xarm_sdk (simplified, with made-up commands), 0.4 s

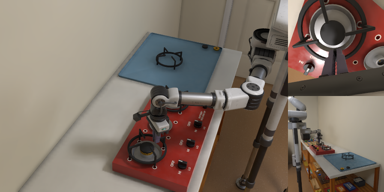R 567 538 134, 0 0 -100, 71 -71 0, 6. Base. Camera 279 1518 1164, 26 -74 -62, -93 -36 4
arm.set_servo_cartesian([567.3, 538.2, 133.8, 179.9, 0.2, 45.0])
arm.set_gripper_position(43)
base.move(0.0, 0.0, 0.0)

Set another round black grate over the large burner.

arm.set_servo_cartesian([568.9, 537.9, 132.1, 179.9, -0.2, 45.0])
arm.set_gripper_position(0)
base.move(0.1, 0.0, 0.0)
